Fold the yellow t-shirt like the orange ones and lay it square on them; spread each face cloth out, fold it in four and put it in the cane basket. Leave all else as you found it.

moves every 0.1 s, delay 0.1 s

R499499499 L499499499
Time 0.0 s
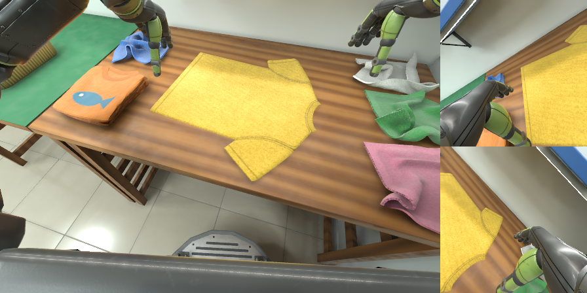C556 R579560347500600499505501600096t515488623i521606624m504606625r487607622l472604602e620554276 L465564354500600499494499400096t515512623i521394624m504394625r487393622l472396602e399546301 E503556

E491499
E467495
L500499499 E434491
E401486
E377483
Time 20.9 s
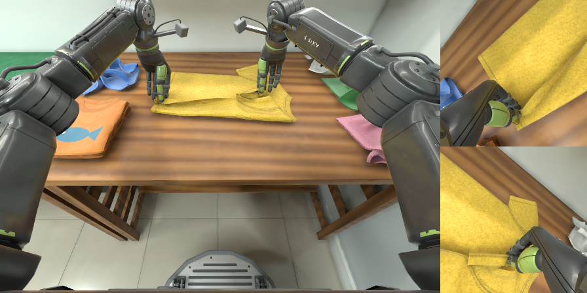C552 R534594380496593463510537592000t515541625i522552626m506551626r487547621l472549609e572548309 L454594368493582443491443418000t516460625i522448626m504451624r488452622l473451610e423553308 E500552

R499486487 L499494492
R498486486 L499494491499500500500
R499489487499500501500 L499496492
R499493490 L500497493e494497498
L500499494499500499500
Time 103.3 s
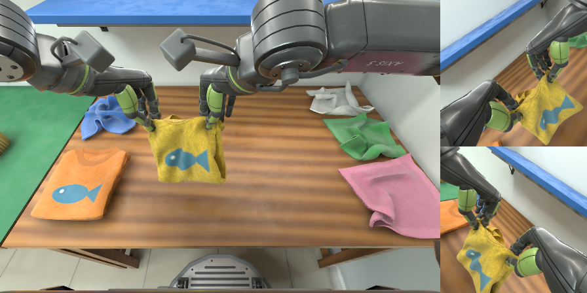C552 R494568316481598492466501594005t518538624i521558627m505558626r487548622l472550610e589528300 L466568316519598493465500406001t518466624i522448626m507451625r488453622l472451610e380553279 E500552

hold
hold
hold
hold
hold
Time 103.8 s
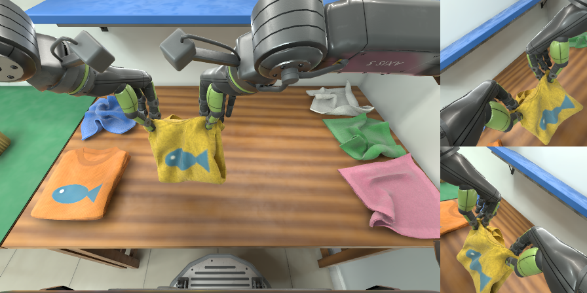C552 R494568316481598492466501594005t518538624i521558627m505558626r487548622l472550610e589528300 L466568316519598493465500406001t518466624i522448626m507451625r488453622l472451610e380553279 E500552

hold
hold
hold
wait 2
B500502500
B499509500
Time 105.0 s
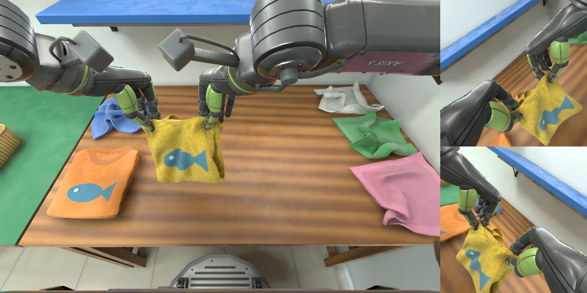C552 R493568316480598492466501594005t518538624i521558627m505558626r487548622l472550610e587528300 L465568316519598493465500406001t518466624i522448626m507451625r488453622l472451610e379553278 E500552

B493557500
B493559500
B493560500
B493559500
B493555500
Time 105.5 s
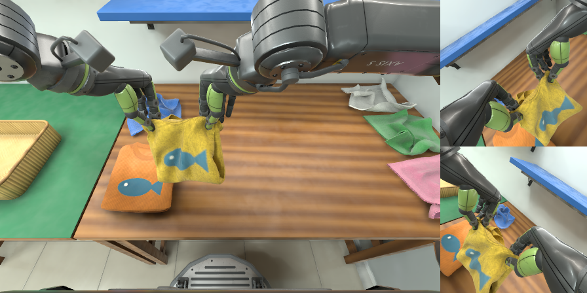C552 R494568316481598492466501594005t518538624i521558627m505558626r487548622l472550610e589528300 L465568316519598493465500406001t518466624i522448626m507451625r488453622l472451610e380553279 E500552

B494550499
B495543499
B496534500
B497525501
B499514500
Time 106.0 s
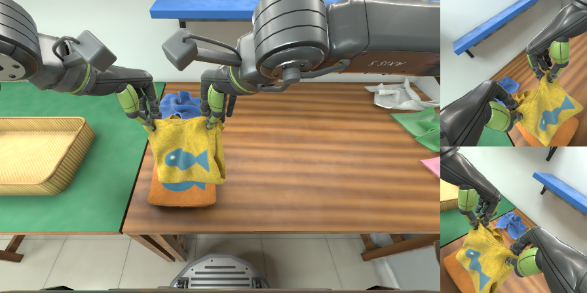C552 R494568316481598492466501594005t518538624i521558627m505558626r487548622l472550610e589528300 L466568316520598493465500406001t518466624i522448626m507451625r488453622l472451610e381553279 E500552

hold
hold
hold
hold
L497499498
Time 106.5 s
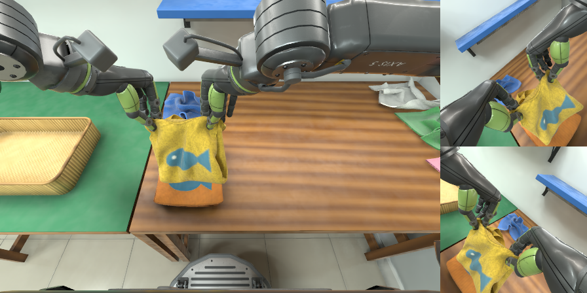C552 R494568316480598492466501594005t518538624i521558627m505558626r487548622l472550610e589528300 L466568316519598493465500406001t518466624i522448626m507451625r488453622l472451610e380553279 E500552

hold
hold
hold
hold
hold
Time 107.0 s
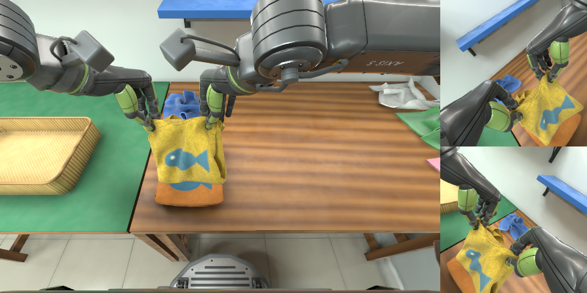C552 R494568316481598492466501594005t518538624i521558627m505558626r487548622l472550610e589528300 L465568316519598493465500406001t518466624i522448626m507451625r488453622l472451610e380553279 E500552

R500502497 L499502497
R498505494 L498505494
R497510492 L498509492
R497513491 L498512491
R498514492 L498514492
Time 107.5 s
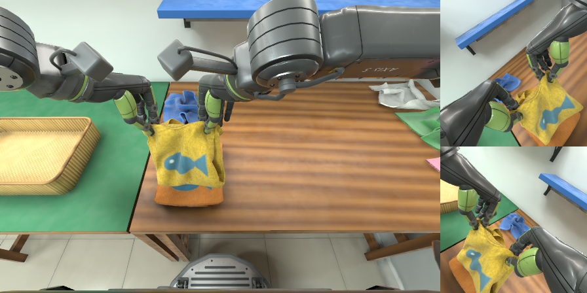C552 R493570314481598492466500594005t518538624i521558627m505558626r487548622l472550610e588529301 L465570314519598493465500406001t518466624i522448626m507451625r488453622l472451610e379554277 E500552

R499514494 L498514494
R500515497 L500515497
R501516498 L501516499
R501516499 L501516499
R501514500501500501500 L500514500
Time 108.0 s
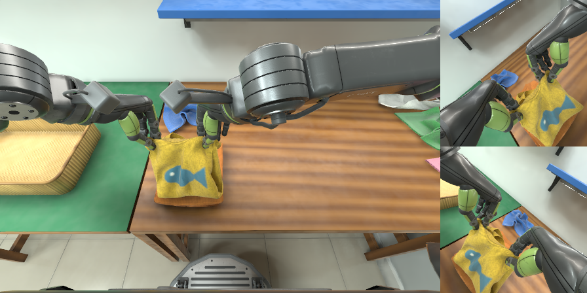C552 R492579312481598492466501594005t518538624i521558627m505558626r487548622l472550610e587533303 L464579312519598493465500406001t518466624i522448626m507451625r488453622l472451610e376558272 E500552

R502513503 L501512503
R502511507500500500500 L502511506
R502510512 L502509511
R502509515 L502509515
R503509515 L502509515500499500500
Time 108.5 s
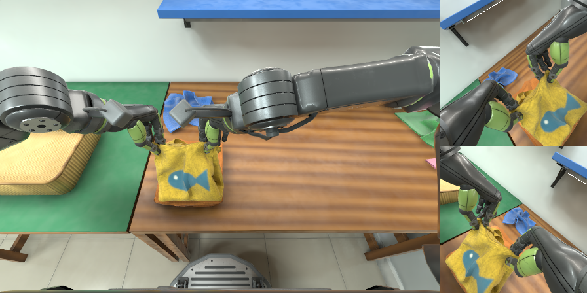C552 R492586316480598493466500594005t518538624i521558627m505558626r487548622l472550610e587538304 L464586315519598493465500406001t518466624i522448626m507451625r488453622l472451610e376561272 E500552

R503509513 L502509513
R502510511 L502510511
R502512510 L502511510
R502512510 L502513510m498512493
R502512509 L502513509
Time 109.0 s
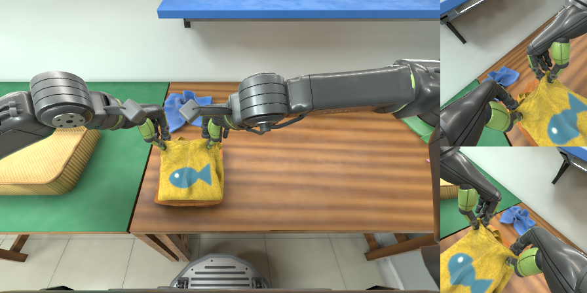C552 R493593323480598493466500594005t518538624i521558627m505558626r487548622l472550610e589544304 L465593323519598493466500406001t518466624i522448626m507451625r488453622l472451610e379565274 E500552

R502513508 L502513508
R502514507 L502513507
R501514506 L501513506500500500500
R501514506499500500500 L502514505499500500500
R501513504498500499500 L502513505498500501500
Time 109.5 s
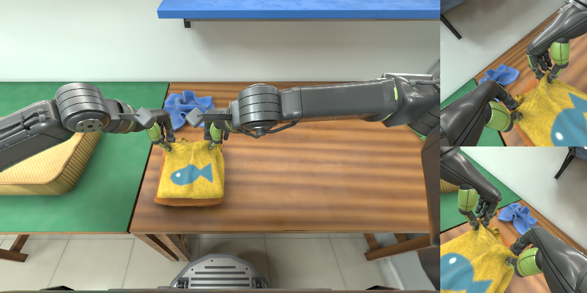C552 R493600328480598493466500594005t518538624i521558627m505558626r487548622l472550610e589548304 L465600327519598493466500406001t518466624i522448626m507451625r488453622l472451610e380568275 E500552

R501511503 L502511503
R501508502499500500500 L501508502499500501500
R501506501499500500500 L501505501
L501503500
hold
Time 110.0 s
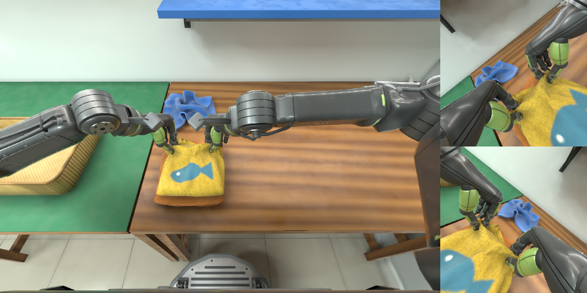C552 R494606330481598490466503594005t518538624i521558627m505558626r487548622l472550610e588551304 L466606330518598490466497406001t518466624i522449626m507451625r488453622l472451610e381571276 E500552

Rm500486494
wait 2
Ri497470486
Rt503540478
Ri497470486
Rr500499499l500499500
Rm500486493
Rt503539478 Lt502459479i496526487
Rt501527487i498481492m500494496r500507501l498506501 Lt500471487i498514493m498503496r499492501l498494501
Rt498500498i499503498m500509499r499521502l498517501 Lt498496497i499491500m498486500r499480501l498484501
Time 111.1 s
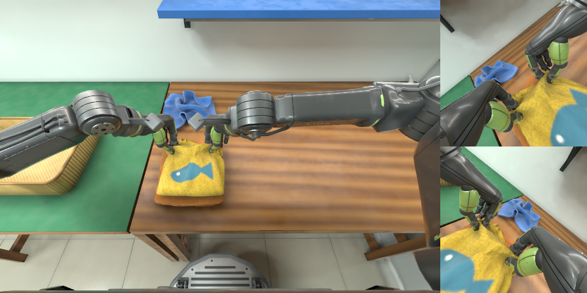C552 R494606330481598490466503594005t518538624i522557627m504558626r487548622l472549610e588551304 L466606330518598490466497406001t518466624i522448626m507451625r488453622l472451610e381571276 E500552

Rt497480501i499517499m500516499r498527500l499525501 Lt497516500i499479500m498476500r499472500l500472500
Rt497476500i499518499m500515499r501519500l502523499 Lt496521501i498479500m499480500r500478499
Rt497476500i499519498m500514500r502509499 Lt497523501i498479498m499484500r501488499
Rt498484499i500508499m500506500r502505499l502507498 Lt499515499i499491499r501495499l501494499
Rt499490499i500501499 Lt499510499i500497499m500497500
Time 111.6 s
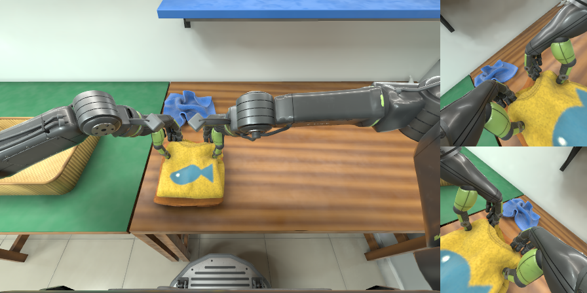C552 R494606330481598490466503594048t515515624i521578625m504577625r488575622l472578610e588551304 L466606330518598490466497406046t514485624i521423625m504424625r487423622l472422610e381571276 E500552

Rt500495499i500498500 Lt500505499i500501500r500499500
Rt500502500i500499500r500497500l500497500 Lt500499500r500503500l501503500
Rt501517500i500496500m500497500 Lt501485500i500505500m500502500r500505500l501505500
Rt502532496i500488499m500493499 Lt502472497i500510499m500505499
Rt504542488i500481496m500490497 Lt503464492i500516497m500509498
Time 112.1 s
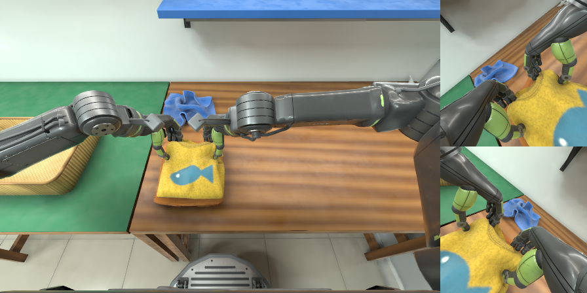C552 R494606330481598490466503594043t515518624i521576625m504576625r488575622l473577609e588551304 L466606330518598490466497406044t515483624i521425625m504424625r488426621l473424609e381571276 E500552

R500499500t503529491m500490498r500495500l500495500 L501499500t502477494m500509498r500504500l500504500
R500499502t501509498i500493499r500492500l500492500 L502499502t500494499i500506499m500507499r500507500l500507500
R500500502t499496503i500497500m500496501r500492500l500492500 L502499502t499505503i500501501m500504501r500508500l500508500
R500500502t499494503i500498500r500493500l500493500 L501499502t499508503i500500501r500506500l500506500
R500499502t499494503i500499501r500495500l500495500 L501499501t500507503i500500501r500505500l500505500
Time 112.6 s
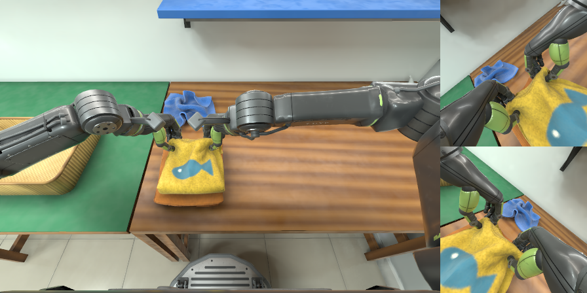C552 R493607330481598490466503594010t516541620i521565624m504567624r488566622l473568609e588551305 L466606330518598490466497406012t516462621i521436624m504434624r488434621l473432609e382571277 E500552

R500499501t499494502 L502498501t500505502r500504500l500504500
R500499501t499495502i500500501m500499501r500498500l500498500 L502499501t500504502i500500501
R500499502m500499501r500498500l500498500 L502499502r500502500l500502500e500497502
R500499502t500498501r500498500l500498500 L501499502m500501500
R500499501m500499500r500498500l500498500 L501499502r500502500l500502500
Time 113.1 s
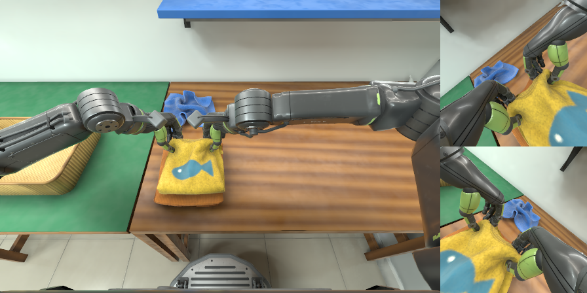C552 R493606332481598490466503594017t515533623i521565625m504565625r488562622l472563609e587551305 L467606332518598490466497406019t515469624i521435625m504435625r488439621l473437609e382571278 E500552

R500499501t500499500m500499500 L502499501
R500499502r500499500 L502499501t500501500m500501501
R500500502 L501499502500500500500
R500500501 L501499502
R500499501
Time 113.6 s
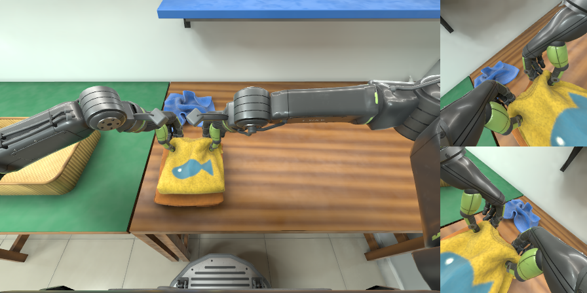C552 R492607333481598490466503594018t515531624i521565625m504564625r488560622l472562609e587551305 L467606333518598490466497406020t515471624i521435625m504436625r488441621l473439609e383571279 E500552

R500499500 Lr500501500
Rt500500501
L501499499
hold
Rt500501500m500499500r500499500l500499500
R501498499i500499500r500498500 L501498499
R501495500l500499500 L501494500
R501490501m500499500l500499500 L501490501
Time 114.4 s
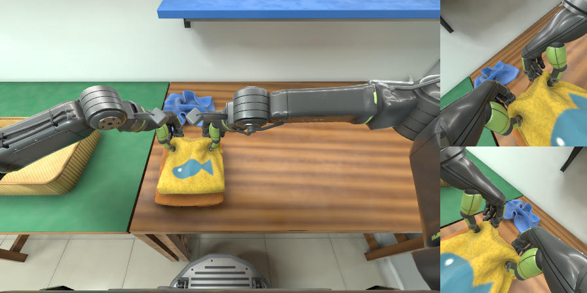C552 R492606333481598490466503594018t515530625i521564625m504564625r488559622l472561609e586551305 L467606333518598490466497406020t515471624i521435625m504437626r488442621l473439609e383571279 E500552

R501484502e498489500 L501485502
R501481501t500501500m500499500e501485499 L500481501
R502480500e500488499 L498480500
R504480499i500499500m500499500e502491498 L497480499
R507480499t500502499r500499500l500499500e506490496 L494481499
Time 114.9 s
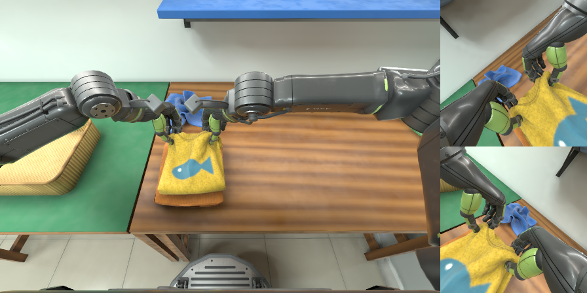C552 R493598334481598490466503594018t515531625i521564625m504563626r488558622l472560609e587545304 L467598334518598490466497406020t515471624i521435625m504437626r488442621l473439609e383567280 E500552

R510482497m500499500 L491482498t500505500i500496500m500494500r500489500l500490500
R513482497 L488482497t500513500i500487500m500486500r500480500l500485500
R515483497 L486482496i500488500
R515485496 L485485496l500490500
R514488496 L486488496
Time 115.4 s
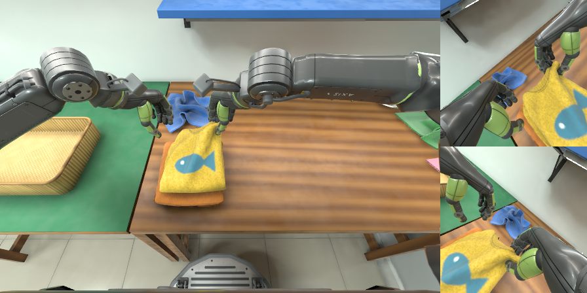C552 R499588333481598490466503594015t516532624i521563625m504562625r488557622l472559609e593540301 L460588333518598490466497406043t515482624i521424625m504424626r488423621l473425610e380562276 E500552

R512491497 L489491496
R509493497 L492493497
hold
hold
R501499499
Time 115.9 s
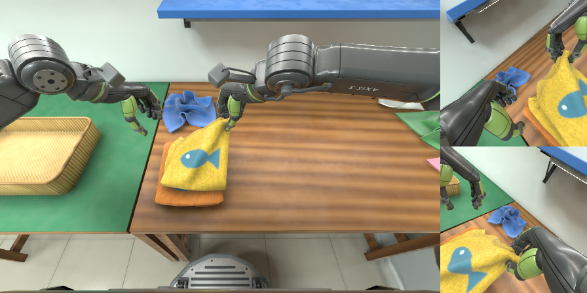C552 R503585332481598490466503594015t516532624i521563625m504562625r488557622l472559609e597539299 L456585332518598490466497406046t515484624i521423625m504423626r488422621l472421610e378561274 E500552

hold
R501499499
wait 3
R499499496
R497499492
R494500488
R492501486
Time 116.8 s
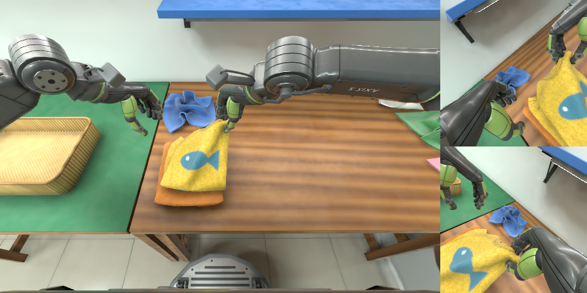C552 R502585330481598490466503594015t516532624i521563625m504562625r488557622l472559609e596539299 L456585332518598490466497406046t515484624i521423625m504423626r488422621l472421610e378561274 E500552

R491501487
R492502488 L500499499
R492503488
R491505489
R490508490
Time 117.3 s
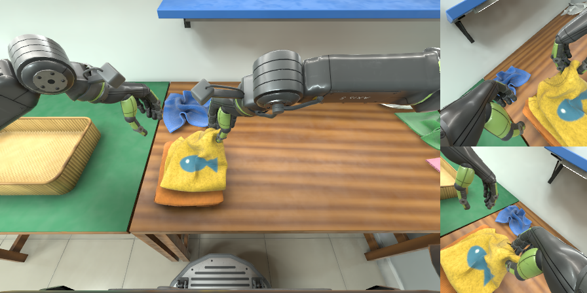C552 R497587324481598490466503594015t515532624i521563625m504562625r488557622l472559609e593539301 L456585332518598490466497406046t515484624i521423625m504423626r488422621l472421610e378561274 E500552

R491511492
R493512494
R495512496
R497513499
R498513503
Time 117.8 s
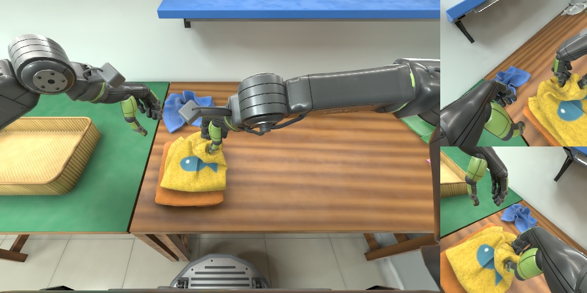C552 R493593321481598490466503594015t515532624i521563625m504562625r488557622l472559609e588542304 L456585332518598490466497406046t515484624i521423625m504423626r488422621l472421610e378561274 E500552

R498513506
R499513507
R500513508
R501512508
R501510508
